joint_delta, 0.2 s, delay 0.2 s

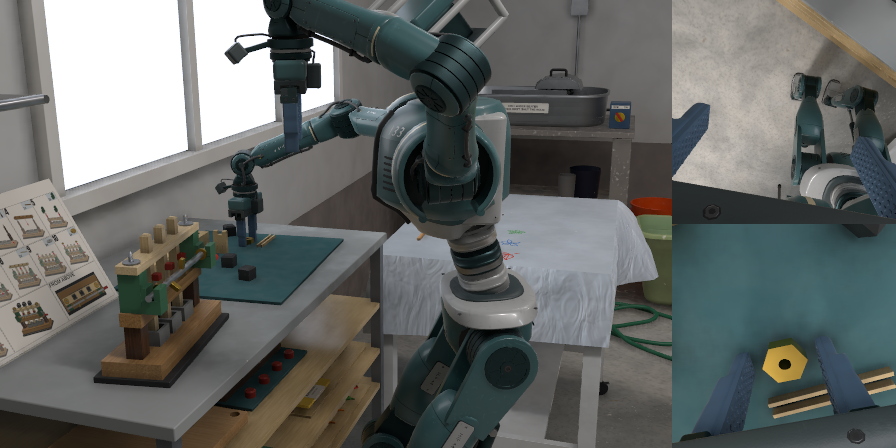R joints 93 64 -117 67 -79 68 22, 479 -518 21, 0 0 -100, -36 -93 0, 48. L joints -6 124 45 109 -43 107 -137, 299 297 419, 0 0 -100, 0 -100 0, 110. Torso joints 407. Base. Camera 229 1532 613, 1 -97 -26, -100 0 -2

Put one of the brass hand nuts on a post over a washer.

R500499500499500500500469 B500500500
